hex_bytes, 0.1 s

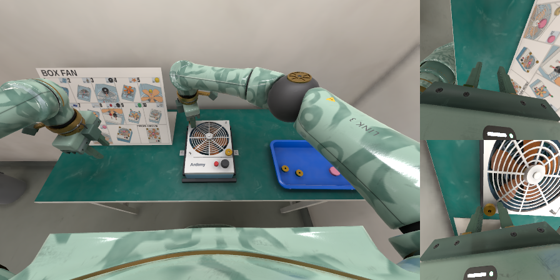R -73 476 386, -1 100 1, 29 1 -96, 32. L -348 423 229, 0 100 0, 4 0 100, 36. Base. Camera 564, 0 85 53, 100 0 0

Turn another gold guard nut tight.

8008008007FD7FC5C6B4F800800800800800800ACE800800800
